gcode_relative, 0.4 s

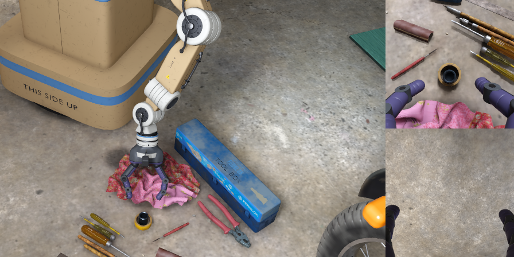R 561 -280 359, 0 0 -100, 0 100 0, 126, tips 0 -74 146, 0 74 147. L 468 466 102, 45 23 -86, 45 -89 0, 65, tips 0 41 146, 0 -41 147. Camera 1317 871 1343, -66 -23 -71, -42 90 10

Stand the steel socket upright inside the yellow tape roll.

T1 G91 G1 X0.0 Y0.1 Z0.0
T2 G91 G1 X-8.3 Y-3.6 Z18.6 A0.0 B0.0 C0.0 S66.3
T2 M100 (thumb) 0.0 1.3 0.0
